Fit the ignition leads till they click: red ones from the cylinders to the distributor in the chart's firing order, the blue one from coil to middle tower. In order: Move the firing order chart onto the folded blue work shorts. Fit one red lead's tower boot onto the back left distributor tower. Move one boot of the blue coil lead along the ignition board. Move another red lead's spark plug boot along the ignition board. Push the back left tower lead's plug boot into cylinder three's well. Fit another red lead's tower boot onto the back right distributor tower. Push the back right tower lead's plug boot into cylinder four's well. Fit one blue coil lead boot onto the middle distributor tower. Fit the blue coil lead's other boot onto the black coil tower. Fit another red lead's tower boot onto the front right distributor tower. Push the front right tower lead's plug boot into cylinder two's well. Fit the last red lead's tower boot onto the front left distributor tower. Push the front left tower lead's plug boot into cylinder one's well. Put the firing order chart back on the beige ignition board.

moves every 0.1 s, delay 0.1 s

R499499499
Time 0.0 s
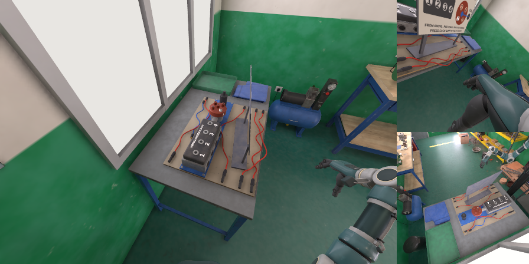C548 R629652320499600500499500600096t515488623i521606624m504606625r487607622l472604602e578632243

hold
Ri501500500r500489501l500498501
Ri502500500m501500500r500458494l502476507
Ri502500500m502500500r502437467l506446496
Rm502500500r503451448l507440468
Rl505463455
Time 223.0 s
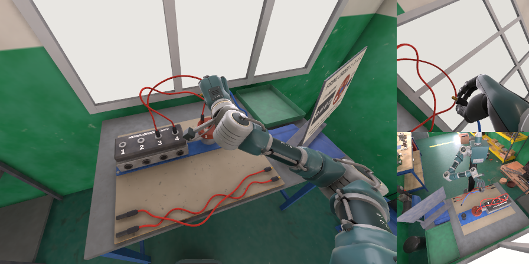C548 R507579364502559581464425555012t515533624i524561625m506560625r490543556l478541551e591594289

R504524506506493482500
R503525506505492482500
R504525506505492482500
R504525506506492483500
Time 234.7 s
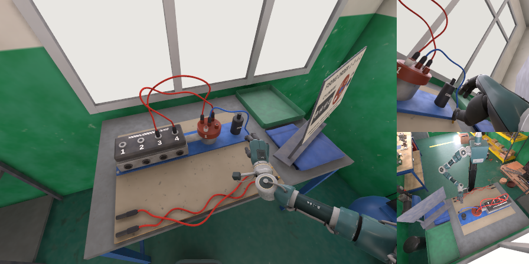C548 R556642358497564577514425564031t515524624i524570626m506570625r490540566l479539560e610600251

R514510503496508517500
R513510504496508517500
R513511504496509517500
R512511505497509517500
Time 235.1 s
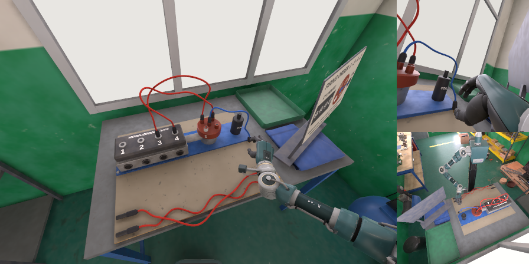C548 R562647359488567574539435565031t515524624i524570626m506570625r490540566l479539560e609602250

R510511505499509517500
R508510506502509516500e493509502
R508509506504510515500
R507509506504511515500
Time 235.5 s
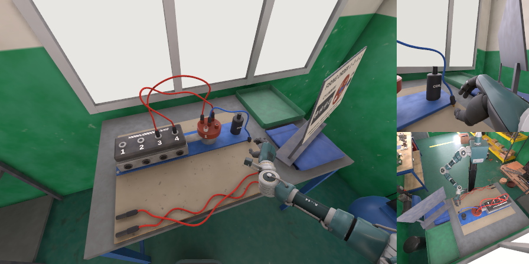C548 R566651362482564575562449559031t515524624i524570626m506570625r490540566l479539560e607605250

R506510506504511516500
R505510507505511516500
R504509508505511515500
R504508508504510514500
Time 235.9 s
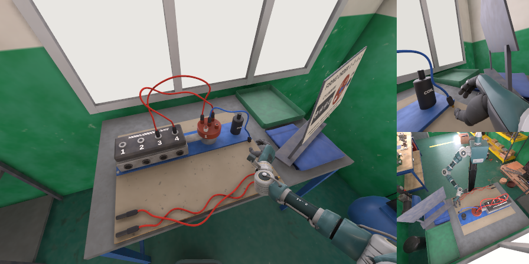C548 R569655365480554582581462545031t515524624i524570626m506570625r490540566l479539560e601612250

R503507506504509512500e482519498
R502505504503506508500e483517495
R501504501501504505500e488512495
hold
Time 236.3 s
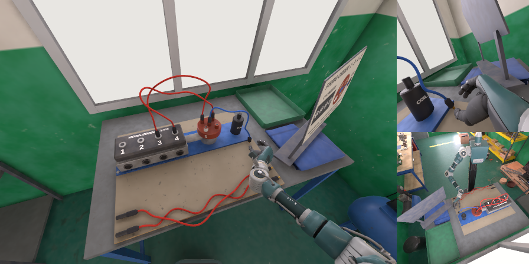C548 R571658368482547587591475533031t515524624i524570626m506570625r490540566l479539560e594619250

hold
R499498500501500500500
hold
hold
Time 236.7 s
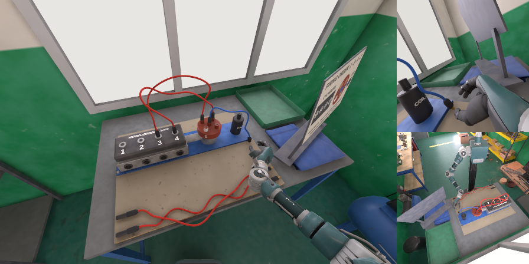C548 R572659369482546587592477531031t515524624i524570626m506570625r490540566l479539560e593620249

hold
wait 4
R497501506498500500500e493505503
R495502513497500501500e486510506
R493503517496501501500
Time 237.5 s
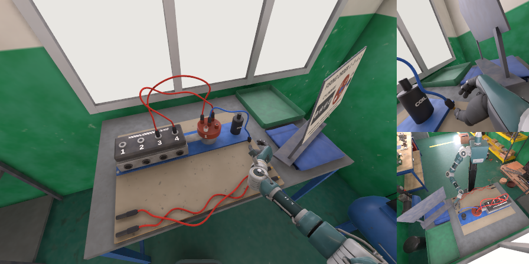C548 R571659371482547586592478531031t515524624i524570626m506570625r490540566l479539560e592621250

R493503517496501501500
R494503514
R495502511
R495501510
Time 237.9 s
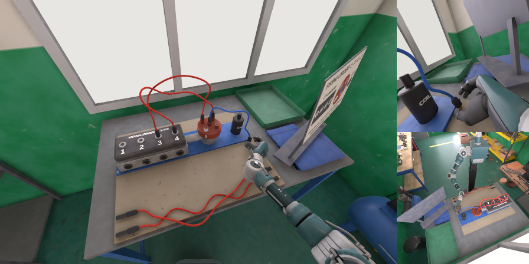C548 R569661377482550585593480531031t515524624i524570626m506570625r490540566l479539560e586624255

R496500509
R497500505
R498499501
hold
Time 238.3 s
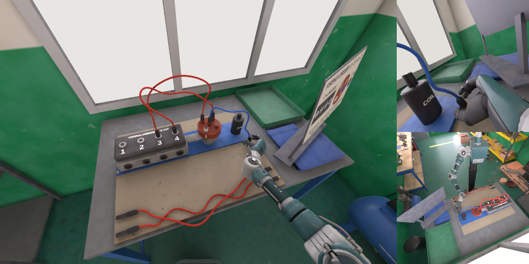C548 R567661381482550585593480531031t515524624i524570626m506570625r490540566l479539560e584625258

hold
Rt500503500i500496500m500497500
Rt500505500i500494500m500495500
R500500499t500505500i500494500m500495500
Rt500505500i500494500m500495500
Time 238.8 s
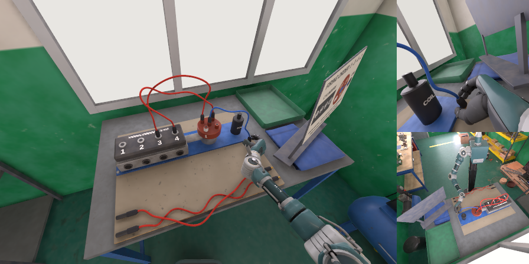C548 R567661381482550585593480531024t515527624i524566626m506566625r490540566l479539560e583625258

Rt500504500i500494500m500495500
R499499499t500504500i500493500m500495500
Rt500500499i500493500m500499500
Rt500507498i499496498m500497498
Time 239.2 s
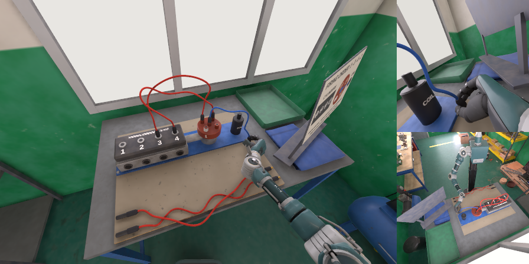C548 R568661381482550585593480531016t515530625i524559626m506562626r490540566l479539560e583625258

Rt502518494i498493496m499493496r500500498l500501498
Rt503527490i498490495m499489495r500500497l501500497
Rt504527490i498488496m499488495r500500497l501500497
Ri498487495r500500497l501500497
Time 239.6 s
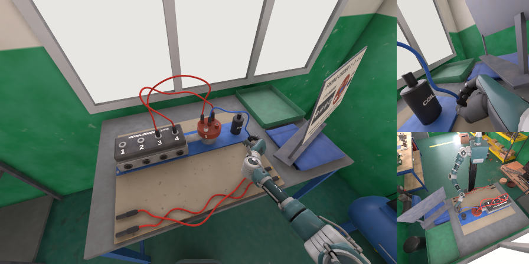C548 R568661381482550585593480531012t515532624i524559625m506561625r490540563l479539557e583625258

Rr500500497
Rt503525490r500500497l500500498
Rr500500497l500500498
hold
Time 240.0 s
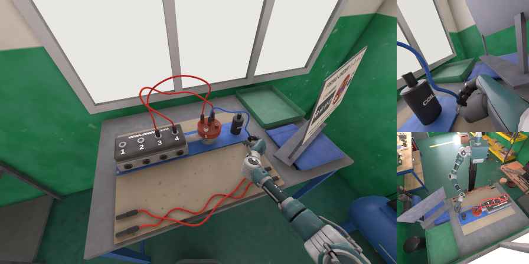C548 R568661381482550585593480531012t515533624i524558625m506561625r490540560l479539554e583625258

Rr500501498l500501498
hold
R499498499
R497491498500499501500r499501499l500501499
R496482497
R495476496501499502500e511493498
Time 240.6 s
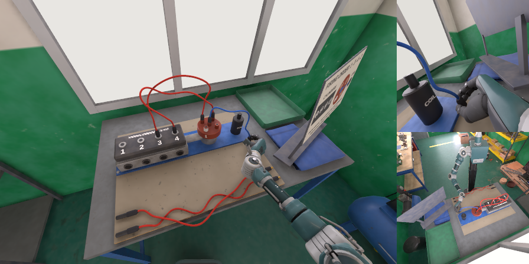C548 R567659380481550584593481532012t515533624i524558625m506561625r490541557l478541552e584624258

R494473496501498503500i497487495r500502499l500501499e512492499
R493468498501498504500e512491500
R492463499501498504500e512490501
R492456500501497504500e513488504
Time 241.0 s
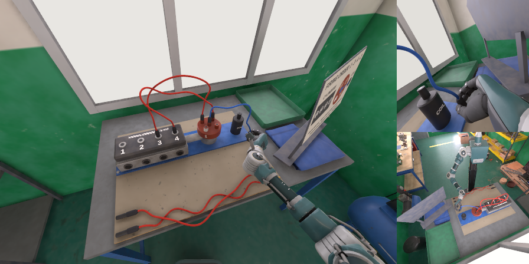C548 R564647379477548584593485534012t515533624i524559625m506561625r490543556l478542551e588621257

R491451502501497505500e512487507
R490449509502497506500e509486513
R490451516502497506500e504486519
R490456523501497506500e499488525
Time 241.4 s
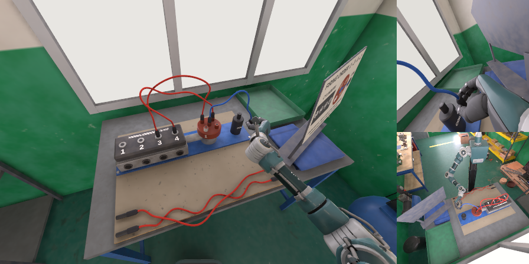C548 R561627382470545584592492537012t515533624i524559625m506561625r490543556l478542551e593616260

R489462527501497506500e494489527
R488478531501497505500e488494527
R487494530502497504500e483498523
R489508522501498503500
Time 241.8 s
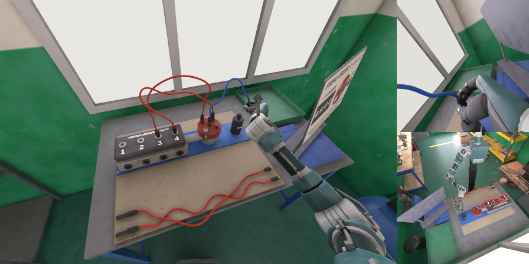C548 R556615394463541583591498541012t515533624i524559625m506561625r490543556l478542551e590612271

R493514512
R497517503
R499516499
R499509499
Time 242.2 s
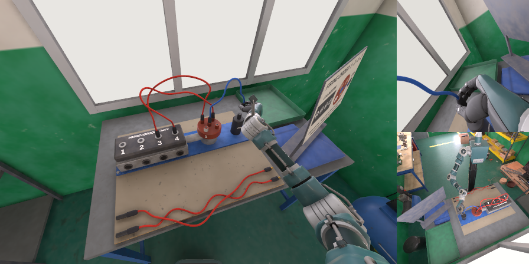C548 R554621399461540583591500542012t515533624i524559625m506561625r490543556l478542551e585614275

hold
R499499499
hold
hold
hold
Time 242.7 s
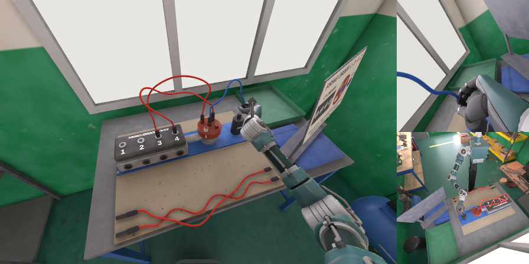C548 R554622399461539583591500542012t515533624i524559625m506561625r490543556l478542551e584615274

hold
R496501498
R495503498
R495504498
R498504499
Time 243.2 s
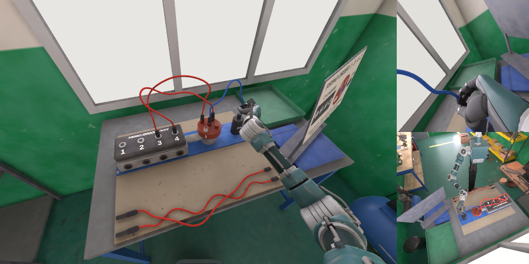C548 R553624399461539583591500542012t515533624i524559625m506561625r490543556l478542551e583616274

R499505499
R499505499
R498505499499500499500
R498504500498500499500
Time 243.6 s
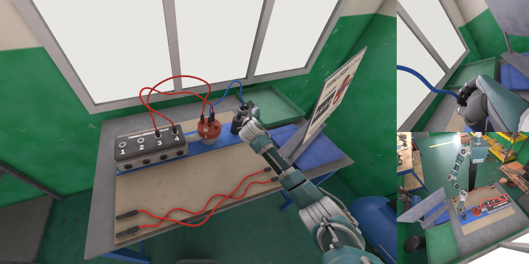C548 R553626399461540583591500542012t515533624i524559625m506561625r490543556l478542551e583616274

R498502500498500499500
R499501499
hold
hold
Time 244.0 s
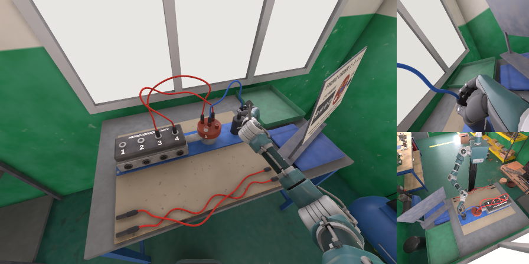C548 R553626399462542582591500542012t515533624i524559625m506561625r490543556l478542551e583616274

hold
R498504499t503526490i497485494m500486494e501499501
R497507499t503528488i497484493m500486493
R497510499
R497511499
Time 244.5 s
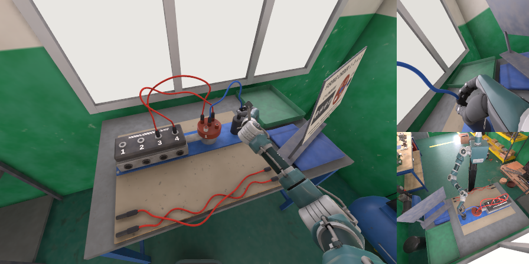C548 R553628400462542583591500542012t516533624i525558625m507561625r490543556l478542551e583616275

R497514499
R497515499
R497514499
hold
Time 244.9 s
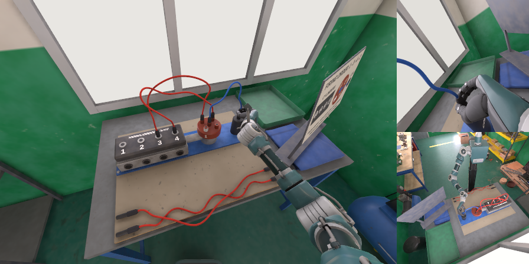C548 R553630400462541583591499542011t517534623i525559625m508561625r490543556l478542551e582617275

Rt500526489i495482493
hold
R497509499
R497506499
R498502499
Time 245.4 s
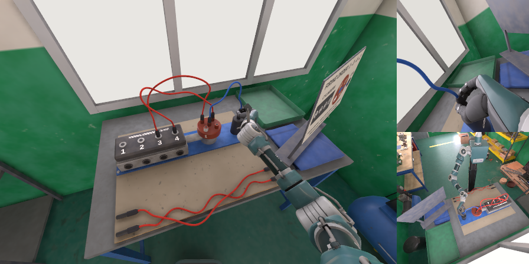C548 R553630400462541583591499542012t517534623i524560626m508561625r490543556l478542551e581617275

R498499499
R499497498
R498499498
R498501498
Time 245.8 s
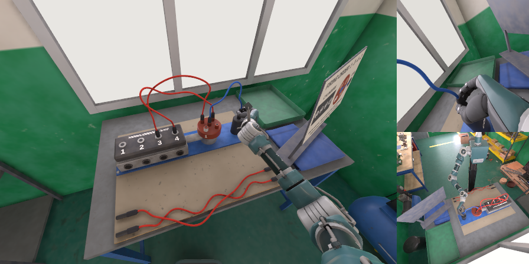C548 R553629399462542582591500542012t516534623i524559626m507561625r490543556l478542551e582617274

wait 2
Rt500514496i498491497m499492497
Rt500501500i500499500m500499500
R499501498t500499500i500501500m500501500
R499500497t500499500i500501500m500501500
R501496493t500498499i500502499m500502499
